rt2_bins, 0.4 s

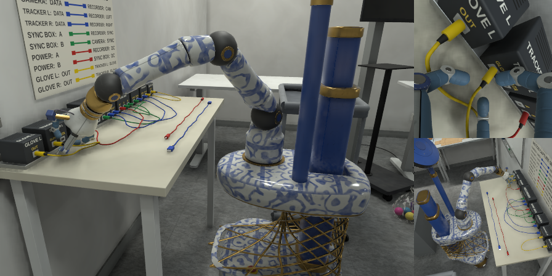R 645 340 830, 70 -7 -71, 26 -90 34, 40, tips 0 -28 133, 24 14 133, -24 14 132. Base. Camera 74 1070 1156, 18 -92 -35, -98 -19 1

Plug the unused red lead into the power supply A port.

0 122 128 137 128 128 128 182 128 128 128 128 128 128 128 128 128 128 128 128
